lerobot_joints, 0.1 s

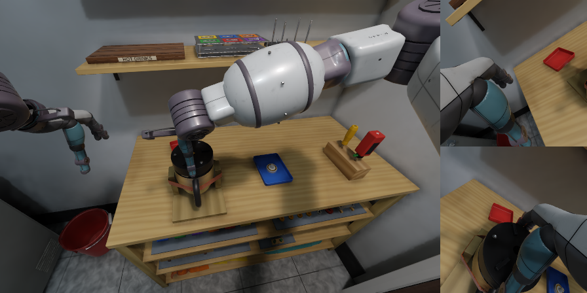R joints 129 31 -110 124 57 -77 101, 626 11 210, 0 0 -100, 100 -1 0, 119, tips 22 -22 147, 30 135 150, 6 134 152. L joints 114 73 -85 129 62 -74 60, 631 292 275, 0 0 -100, -100 0 0, 119, tips 22 14 152, 30 -130 154, 6 -130 154. Torso joints 474. Base. Head -10 42. Camera 202 -14 622, 73 -13 -67, -17 -99 0
{"right_j1.pos": 129.1, "right_j2.pos": 31.3, "right_j3.pos": -110.1, "right_j4.pos": 124.4, "right_j5.pos": 56.5, "right_j6.pos": -76.9, "right_j7.pos": 100.8, "right_grip.pos": 100, "right_thumb_x.pos": 22.2, "right_thumb_y.pos": -22.1, "right_thumb_z.pos": 146.6, "right_index_x.pos": 30.3, "right_index_y.pos": 135.3, "right_index_z.pos": 150.2, "right_middle_x.pos": 5.9, "right_middle_y.pos": 133.6, "right_middle_z.pos": 151.6, "left_j1.pos": 113.8, "left_j2.pos": 72.8, "left_j3.pos": -84.7, "left_j4.pos": 128.6, "left_j5.pos": 62.0, "left_j6.pos": -73.9, "left_j7.pos": 59.6, "left_grip.pos": 100, "left_thumb_x.pos": 21.5, "left_thumb_y.pos": 13.6, "left_thumb_z.pos": 151.9, "left_index_x.pos": 29.9, "left_index_y.pos": -129.6, "left_index_z.pos": 153.6, "left_middle_x.pos": 5.8, "left_middle_y.pos": -130.1, "left_middle_z.pos": 154.5, "t1.pos": 474.0, "forward.pos": 0.0, "left.pos": 0.0, "turn_left.pos": 0.0, "pan.pos": -9.9, "tilt.pos": 42.1}

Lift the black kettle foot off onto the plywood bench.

{"right_j1.pos": 129.9, "right_j2.pos": 31.7, "right_j3.pos": -109.3, "right_j4.pos": 124.6, "right_j5.pos": 57.7, "right_j6.pos": -77.3, "right_j7.pos": 100.1, "right_grip.pos": 100, "right_thumb_x.pos": 21.1, "right_thumb_y.pos": -11.7, "right_thumb_z.pos": 149.6, "right_index_x.pos": 29.3, "right_index_y.pos": 118.4, "right_index_z.pos": 155.3, "right_middle_x.pos": 6.3, "right_middle_y.pos": 126.5, "right_middle_z.pos": 153.4, "left_j1.pos": 113.8, "left_j2.pos": 72.8, "left_j3.pos": -84.7, "left_j4.pos": 128.6, "left_j5.pos": 62.0, "left_j6.pos": -73.9, "left_j7.pos": 59.6, "left_grip.pos": 100, "left_thumb_x.pos": 21.5, "left_thumb_y.pos": 13.6, "left_thumb_z.pos": 151.9, "left_index_x.pos": 29.9, "left_index_y.pos": -129.6, "left_index_z.pos": 153.6, "left_middle_x.pos": 5.8, "left_middle_y.pos": -130.1, "left_middle_z.pos": 154.5, "t1.pos": 474.1, "forward.pos": 0.0, "left.pos": 0.0, "turn_left.pos": 0.0, "pan.pos": -10.1, "tilt.pos": 42.1}
